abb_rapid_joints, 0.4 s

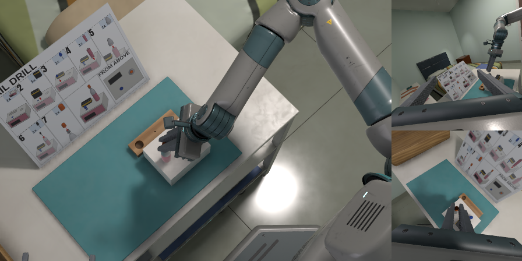R joints 97 21 -108 121 -121 62 74, 557 40 210, 38 30 -88, 61 -79 0, 13. L joints 3 33 47 122 105 -81 135, 489 414 389, 70 -71 -7, -70 -68 -21, 128. Torso joints 720. Camera 178 327 1721, 22 -23 -95, -72 -70 1
T_ROB_R: MoveAbsJ [97.1,20.5,-108.1,121.4,-121.4,62.1,73.7], vmax, fine, tool0;
T_ROB_R: g_MoveTo 13.2;
T_ROB_L: MoveAbsJ [3.1,33.1,46.8,122.2,104.6,-80.7,134.5], vmax, fine, tool0;
T_ROB_L: g_MoveTo 128.0;
Set_torso [720.1];

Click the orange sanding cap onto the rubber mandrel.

T_ROB_R: MoveAbsJ [96.0,20.2,-108.5,120.4,-122.3,61.7,73.4], vmax, fine, tool0;
T_ROB_R: g_MoveTo 0.0;
T_ROB_L: MoveAbsJ [3.2,33.2,46.5,121.8,104.5,-80.7,134.4], vmax, fine, tool0;
